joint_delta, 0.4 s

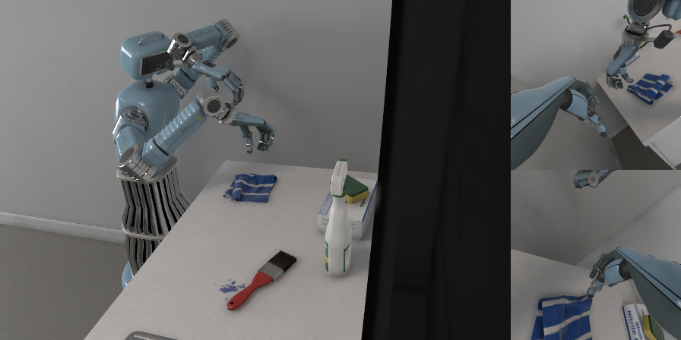R joints 72 72 -21 94 99 -83 -23, 588 -204 116, 6 -16 -99, 53 84 -10, 29, tips 17 67 126, 25 112 127, 7 112 127, -11 113 122, -28 115 106. L joints 139 46 -67 115 87 -98 95, 441 -79 223, 0 0 -100, -100 9 0, 59, tips 16 -51 128, 25 -127 127, 7 -127 127, -11 -128 123, -27 -131 106. Torso joints 254. Camera 1051 -1419 758, -32 81 -49, 95 32 -8

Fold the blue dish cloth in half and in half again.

R455527531363558482363499t500499500i500500500m500500500r500500500l500500500 L500500500499500500499501t500500500i500500500m500500500r500500500l500500500
